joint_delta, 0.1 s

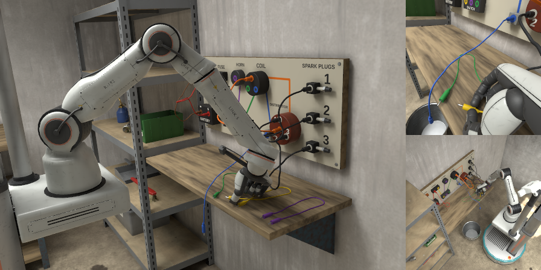R joints 32 48 100 -105 -66 98, 561 -94 759, -26 37 -89, 82 57 0, 0, tips 25 51 154, 27 77 156, 9 64 89, -14 59 80, -31 59 72. Torso joints 512. Base. Camera -118 -1049 1315, 49 83 -26, 85 -52 -7

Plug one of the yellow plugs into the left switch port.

R500497501500499502500t503526485i504476484m500500499r500502499l501500500 B500500500
